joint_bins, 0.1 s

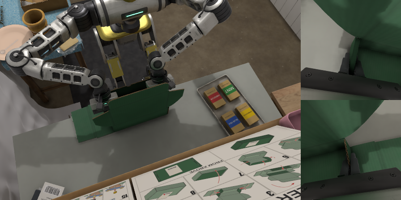R joints 96 65 -102 127 -125 70 73, 460 -244 828, 57 -3 -82, -4 -100 0, 2. L joints 117 8 -120 106 -102 61 101, 462 -5 833, 50 -1 -87, -2 -100 0, 10. Torso joints 269. Base. Camera 859 -236 1821, -39 17 -90, 37 93 1

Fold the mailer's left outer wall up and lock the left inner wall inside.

128 128 128 128 128 128 128 0 126 127 127 128 126 127 130 20 128 128 128 128
